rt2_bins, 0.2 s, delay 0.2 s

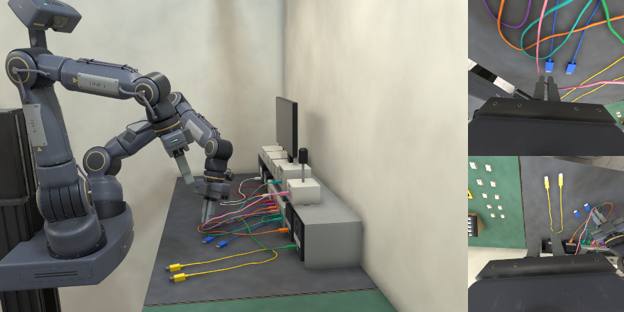R 397 -308 274, 30 6 -95, -21 98 0, 20. L 435 -77 69, -22 -22 -95, 72 -69 0, 6. Base. Camera 448 -1214 521, 7 97 -22, 100 -8 -4

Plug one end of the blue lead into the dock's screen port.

0 128 128 128 128 128 128 209 125 129 134 145 112 127 237 128 128 128
